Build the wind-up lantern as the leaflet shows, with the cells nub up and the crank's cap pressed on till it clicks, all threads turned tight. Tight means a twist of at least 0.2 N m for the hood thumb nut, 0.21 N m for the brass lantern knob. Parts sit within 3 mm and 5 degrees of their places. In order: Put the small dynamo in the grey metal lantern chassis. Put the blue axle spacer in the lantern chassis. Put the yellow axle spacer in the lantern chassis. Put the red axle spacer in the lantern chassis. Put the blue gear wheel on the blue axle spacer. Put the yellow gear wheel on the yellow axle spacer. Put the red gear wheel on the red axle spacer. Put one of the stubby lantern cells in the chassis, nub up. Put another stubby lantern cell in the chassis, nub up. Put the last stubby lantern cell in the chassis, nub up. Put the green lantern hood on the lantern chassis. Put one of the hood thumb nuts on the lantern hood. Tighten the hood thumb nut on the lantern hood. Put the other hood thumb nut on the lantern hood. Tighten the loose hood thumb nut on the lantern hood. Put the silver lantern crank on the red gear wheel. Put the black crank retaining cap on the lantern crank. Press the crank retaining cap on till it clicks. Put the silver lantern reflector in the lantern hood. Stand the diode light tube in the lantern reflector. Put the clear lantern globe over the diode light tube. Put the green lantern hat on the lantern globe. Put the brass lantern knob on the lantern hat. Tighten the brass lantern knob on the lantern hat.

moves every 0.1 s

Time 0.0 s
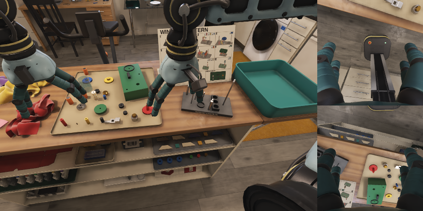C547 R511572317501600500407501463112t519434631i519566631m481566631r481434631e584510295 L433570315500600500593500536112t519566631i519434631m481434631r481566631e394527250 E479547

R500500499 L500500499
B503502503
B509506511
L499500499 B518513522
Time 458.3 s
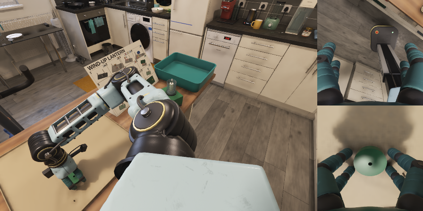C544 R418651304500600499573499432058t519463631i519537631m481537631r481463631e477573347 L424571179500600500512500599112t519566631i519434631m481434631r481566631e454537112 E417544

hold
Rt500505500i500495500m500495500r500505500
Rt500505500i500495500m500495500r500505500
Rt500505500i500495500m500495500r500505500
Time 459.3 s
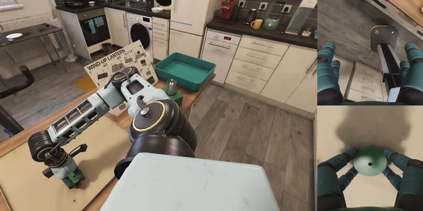C544 R418651304500600499573499432039t519473631i519528631m481529631r481472631e477573347 L424571179500600500512500599112t519566631i519434631m481434631r481566631e454537112 E417544

Ri500483496m500483496r500516496
Ri500484496r500516496
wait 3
R501483500
R503464502500502500500
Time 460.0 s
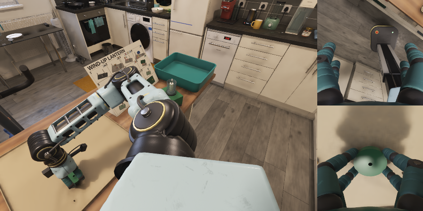C544 R418649304500600499573499432038t519473630i519528631m481529631r481472631e477573347 L424571179500600500512500599112t519566631i519434631m481434631r481566631e454537112 E417544

R508444509500505500500
R515433518500508500500
R525431530500513500500
R533435539500518500500
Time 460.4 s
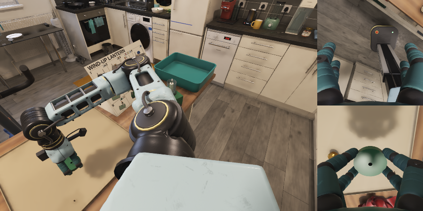C544 R422629310499600499566500425038t519473630i519528631m481529631r481472631e485566352 L424571179500600500512500599112t519566631i519434631m481434631r481566631e454537112 E417544

R541444549500523499500
R545452554500526499500
R549461559500528498500
R551467561500529499500e571473493
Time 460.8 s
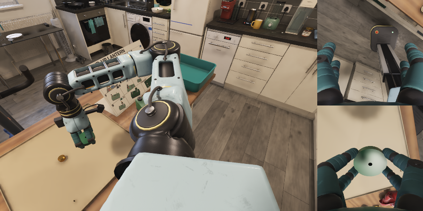C544 R436614327499600499543500410038t519473630i519528631m481529631r481472631e505555354 L423571179500600500512500599112t519566631i519434631m481434631r481566631e453537112 E417544

R553473563500529499500e572479487
R554477564500530499500
R555482565500531499500
R556485566500531499500
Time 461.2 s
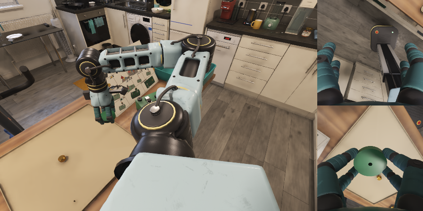C544 R453608348499600499511499401038t519473630i519528631m481529631r481472631e527549349 L423572179500600500512500599112t519566631i519434631m481434631r481566631e453537112 E417544

R556487566500532499500
R556489566501532499500
R556491567501532499500e529494480
R557493567501531499500e523497483
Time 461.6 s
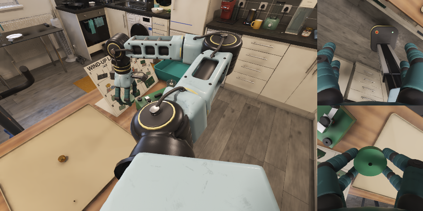C544 R467605366499600499481499402038t519473630i519528631m481529631r481472631e540546342 L423572179500600500512500599112t519566631i519434631m481434631r481566631e453537112 E417544

R557495567501531499500e515498488
R557496567501532499500e508497493
R557497567501532499500e502497498
R557498567501532499500e497499502
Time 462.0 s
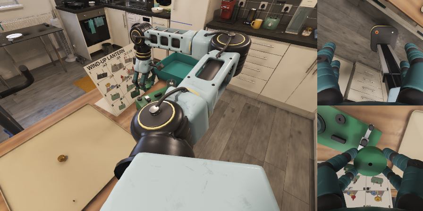C544 R487603390499600499445499416038t519473630i519528631m481529631r481472631e544544339 L423571179500600500512500599112t519566631i519434631m481434631r481566631e453537112 E417544

R557500567501532499500e491502507
R556502566501532499500e485504511
R554504563502530499500e479507516
R550506558502528499500
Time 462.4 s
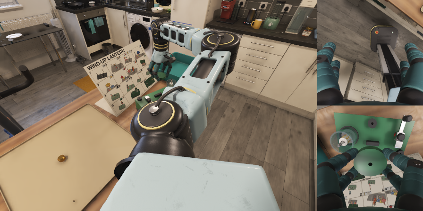C544 R504604411499600498421498439038t519473630i519528631m481528631r481472631e539546342 L423571179500600500512500599112t519566631i519434631m481434631r481566631e453537112 E417544

R541508547502523499500
R531509535502517499500
R519506520502510498500
hold
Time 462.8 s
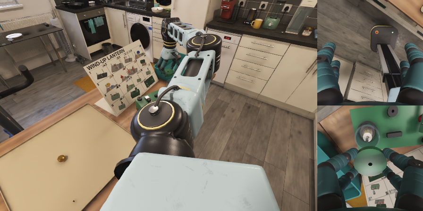C544 R513606421499600499411499455038t519473630i519528631m481528631r481472631e531548347 L423570179500600500512500599112t519566631i519434631m481434631r481566631e453537111 E417544

R505500503
R503500500501501499500
hold
hold
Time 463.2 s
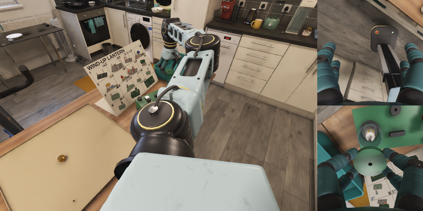C544 R514606422500600500410500456038t519473630i519528631m481529631r481472631e531548348 L423571179500600500512500599112t519566631i519434631m481434631r481566631e453537112 E417544

R505500491
R509502483
R512503477
R512502477
